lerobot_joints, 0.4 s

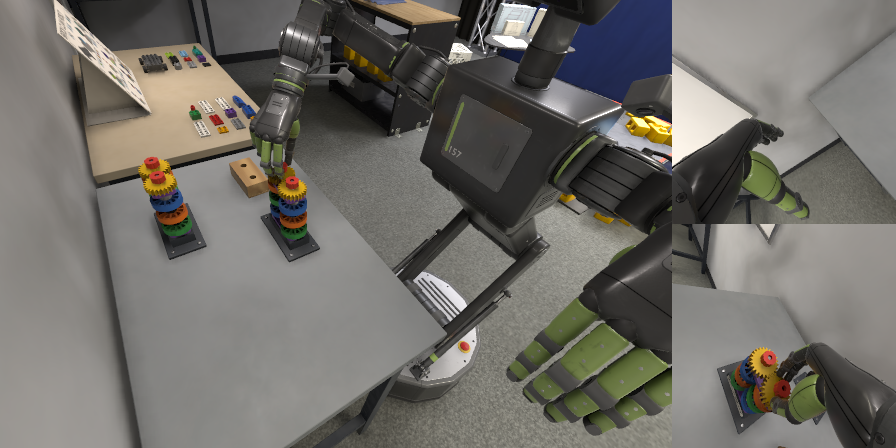R joints 127 60 -114 118 -85 54 -157, 451 -189 181, 1 -1 -100, 82 58 0, 28, tips 15 25 124, 23 68 126, 6 68 125, -10 40 66, -21 39 60. L joints 117 71 -74 112 89 -97 40, 417 325 310, 0 0 -100, -100 0 0, 96, tips 15 12 123, 21 -106 124, 4 -106 125, -13 -107 122, -28 -104 102. Torso joints 338. Base. Camera 669 310 565, -42 -57 -71, -84 53 7
{"right_j1.pos": 126.7, "right_j2.pos": 60.3, "right_j3.pos": -114.3, "right_j4.pos": 118.1, "right_j5.pos": -85.1, "right_j6.pos": 54.5, "right_j7.pos": -157.1, "right_grip.pos": 30, "right_thumb_x.pos": 14.7, "right_thumb_y.pos": 24.9, "right_thumb_z.pos": 124.3, "right_index_x.pos": 23.5, "right_index_y.pos": 68.5, "right_index_z.pos": 125.8, "right_middle_x.pos": 6.1, "right_middle_y.pos": 68.4, "right_middle_z.pos": 125.1, "right_ring_x.pos": -10.0, "right_ring_y.pos": 39.8, "right_ring_z.pos": 65.8, "right_little_x.pos": -21.5, "right_little_y.pos": 39.0, "right_little_z.pos": 59.6, "left_j1.pos": 116.9, "left_j2.pos": 71.1, "left_j3.pos": -74.2, "left_j4.pos": 111.7, "left_j5.pos": 89.4, "left_j6.pos": -97.0, "left_j7.pos": 40.2, "left_grip.pos": 100, "left_thumb_x.pos": 15.1, "left_thumb_y.pos": 12.0, "left_thumb_z.pos": 123.1, "left_index_x.pos": 21.1, "left_index_y.pos": -105.6, "left_index_z.pos": 124.2, "left_middle_x.pos": 4.0, "left_middle_y.pos": -106.2, "left_middle_z.pos": 125.3, "left_ring_x.pos": -12.5, "left_ring_y.pos": -106.9, "left_ring_z.pos": 121.5, "left_little_x.pos": -28.1, "left_little_y.pos": -104.4, "left_little_z.pos": 102.2, "t1.pos": 338.5, "forward.pos": 0.0, "left.pos": 0.0, "turn_left.pos": 0.0}

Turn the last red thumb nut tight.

{"right_j1.pos": 126.0, "right_j2.pos": 60.5, "right_j3.pos": -113.6, "right_j4.pos": 117.0, "right_j5.pos": -83.0, "right_j6.pos": 54.3, "right_j7.pos": -161.2, "right_grip.pos": 27, "right_thumb_x.pos": 14.7, "right_thumb_y.pos": 26.9, "right_thumb_z.pos": 124.3, "right_index_x.pos": 23.5, "right_index_y.pos": 64.5, "right_index_z.pos": 125.8, "right_middle_x.pos": 6.1, "right_middle_y.pos": 66.4, "right_middle_z.pos": 125.1, "right_ring_x.pos": -10.0, "right_ring_y.pos": 39.9, "right_ring_z.pos": 65.4, "right_little_x.pos": -20.9, "right_little_y.pos": 39.0, "right_little_z.pos": 59.1, "left_j1.pos": 116.9, "left_j2.pos": 71.1, "left_j3.pos": -74.2, "left_j4.pos": 111.7, "left_j5.pos": 89.4, "left_j6.pos": -97.0, "left_j7.pos": 40.2, "left_grip.pos": 100, "left_thumb_x.pos": 15.1, "left_thumb_y.pos": 12.0, "left_thumb_z.pos": 123.1, "left_index_x.pos": 21.1, "left_index_y.pos": -105.6, "left_index_z.pos": 124.2, "left_middle_x.pos": 4.0, "left_middle_y.pos": -106.2, "left_middle_z.pos": 125.3, "left_ring_x.pos": -12.5, "left_ring_y.pos": -106.9, "left_ring_z.pos": 121.5, "left_little_x.pos": -28.1, "left_little_y.pos": -104.4, "left_little_z.pos": 102.2, "t1.pos": 338.2, "forward.pos": -0.1, "left.pos": -0.2, "turn_left.pos": 0.0}
